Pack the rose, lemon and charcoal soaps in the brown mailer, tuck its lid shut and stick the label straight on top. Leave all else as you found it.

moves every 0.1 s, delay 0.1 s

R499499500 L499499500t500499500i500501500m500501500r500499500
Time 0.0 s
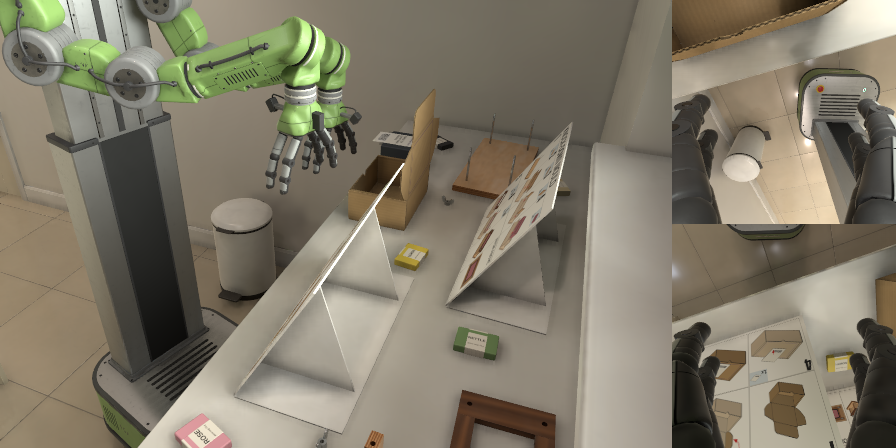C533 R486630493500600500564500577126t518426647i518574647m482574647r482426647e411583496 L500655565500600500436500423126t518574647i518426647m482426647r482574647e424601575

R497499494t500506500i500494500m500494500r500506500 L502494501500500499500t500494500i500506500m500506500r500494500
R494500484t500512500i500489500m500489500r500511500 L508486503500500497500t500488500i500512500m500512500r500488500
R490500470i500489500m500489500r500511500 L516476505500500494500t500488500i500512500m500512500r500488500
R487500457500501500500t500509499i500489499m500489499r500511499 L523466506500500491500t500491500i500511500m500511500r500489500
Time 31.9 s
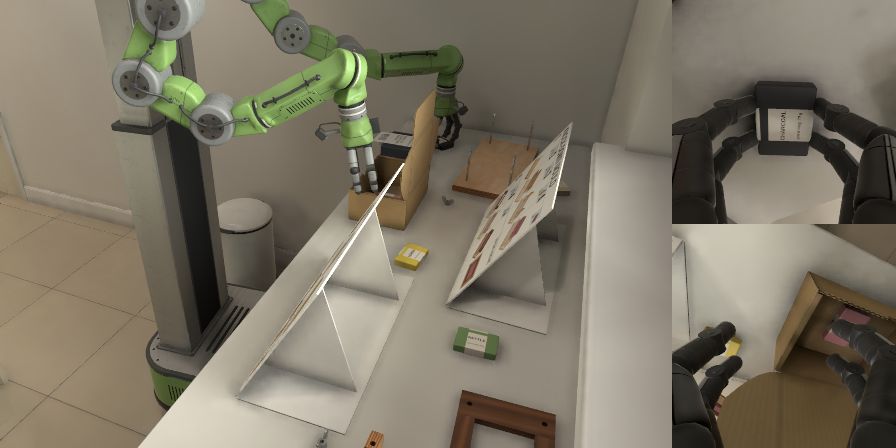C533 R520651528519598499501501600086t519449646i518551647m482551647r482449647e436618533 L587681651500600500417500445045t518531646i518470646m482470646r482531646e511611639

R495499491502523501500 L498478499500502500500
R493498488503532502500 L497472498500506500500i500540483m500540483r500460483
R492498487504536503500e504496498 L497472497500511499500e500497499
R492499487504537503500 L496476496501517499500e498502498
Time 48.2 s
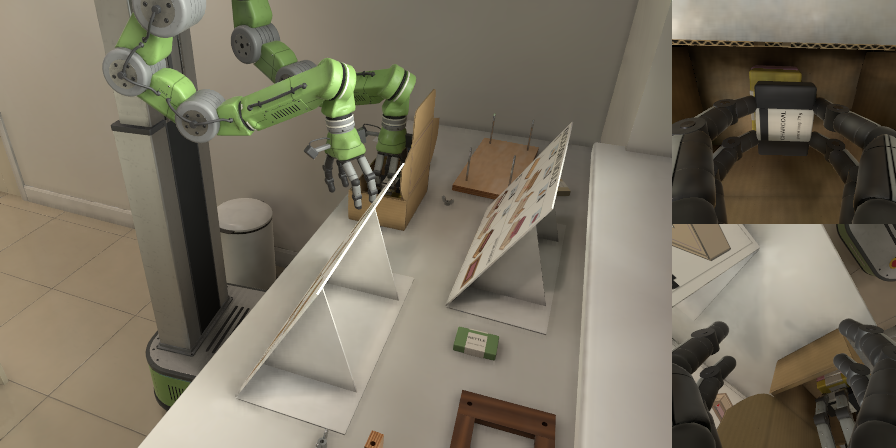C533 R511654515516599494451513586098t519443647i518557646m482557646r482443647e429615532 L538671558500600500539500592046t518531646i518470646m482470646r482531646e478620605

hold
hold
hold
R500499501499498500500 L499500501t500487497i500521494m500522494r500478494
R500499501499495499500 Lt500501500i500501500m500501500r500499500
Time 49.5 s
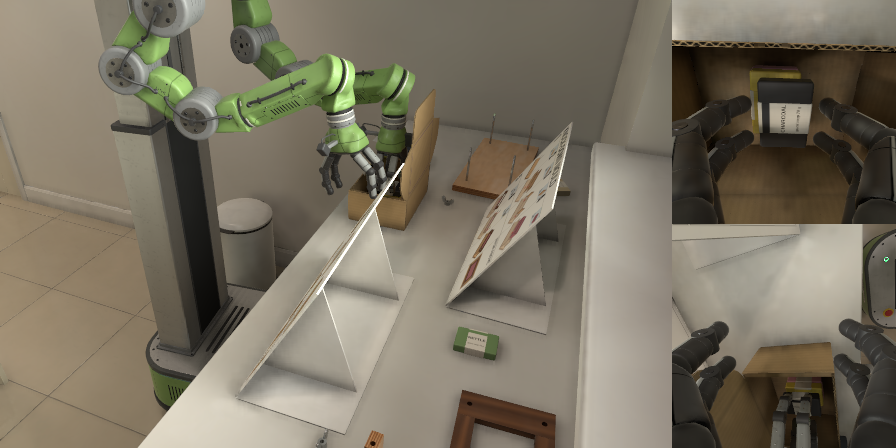C533 R514652517521597489415524547098t519443647i518557646m482557646r482443647e427614533 L538666558500600500539500592071t518544646i518457646m482457646r482543646e477618606

R502496504494481500500 L496467519496500493500
R501497503495486500500 L497470528495500491500i500494500
R500499502497492500500 L499476538495500490500
Re500499500 L501484543495500490500e478514525
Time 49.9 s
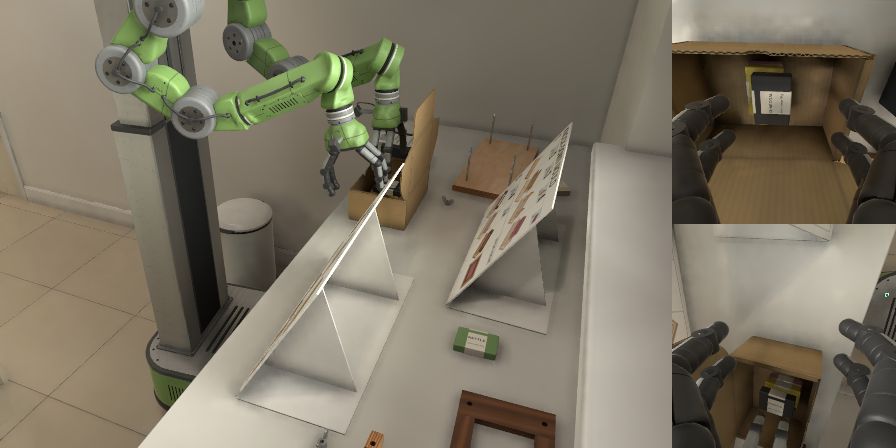C533 R515651518524596487406527522098t519443647i518557646m482557646r482443647e427613534 L537653567512599493539502592098t518557646i518443646m482443646r482557646e470619614

L501493539
L499500530
R500499500 L499501517
L499501506
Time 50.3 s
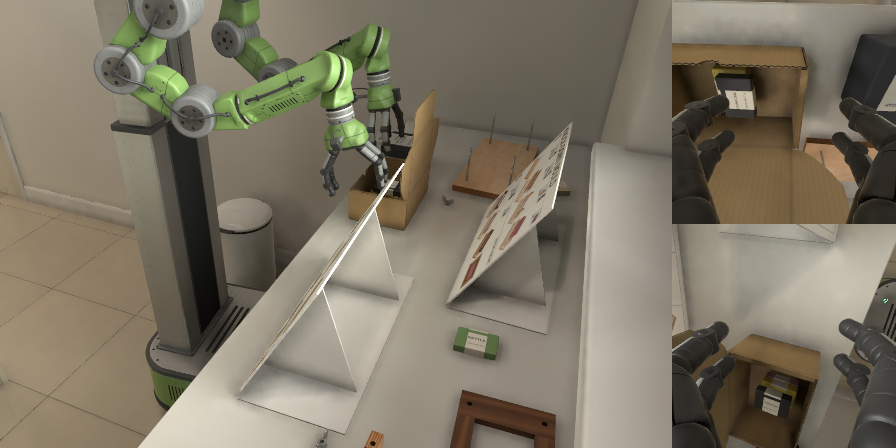C533 R515651518524596486406527521098t519443647i518557646m482557646r482443647e427613534 L538651581519598489540503592099t518557646i518443646m482443646r482557646e464622621

hold
L499500500501500500500
hold
B492502504
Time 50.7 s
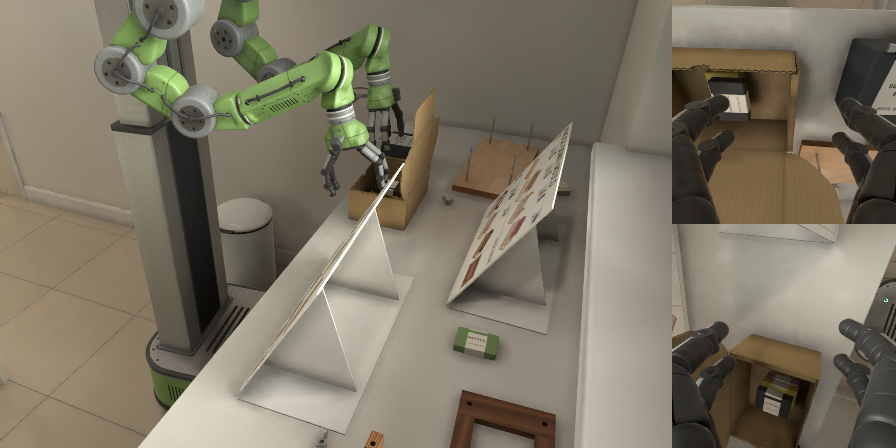C533 R515651518524596487406527521098t519443647i518557646m482557646r482443647e427613534 L538651582518598490540502592099t518557646i518443646m482443646r482557646e464622620

B478506511
B462510519
L493496504 B451512524
B447513526
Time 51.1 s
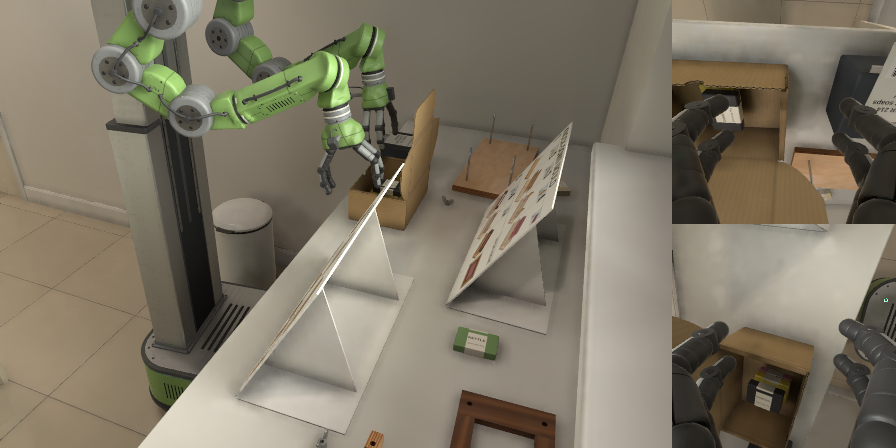C533 R510652527524596488405526517098t519443647i518557646m482557646r482443647e416613541 L530652591518598492536501593099t518557646i518443646m482443646r482557646e450622630

B450513525
B460510520
B475506513
hold
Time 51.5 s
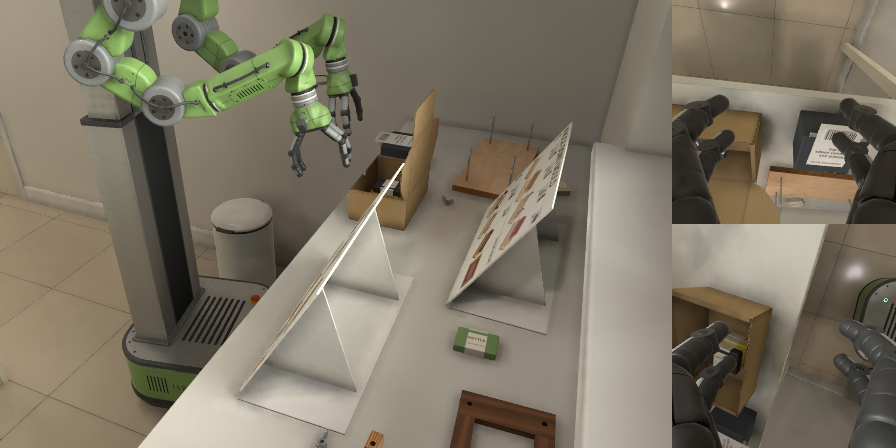C533 R493650545526596488404527511098t519443647i518557646m482557646r482443647e405613550 L509650610520598492530502595099t518557646i518443646m482443646r482557646e433622641

hold
hold
hold
hold
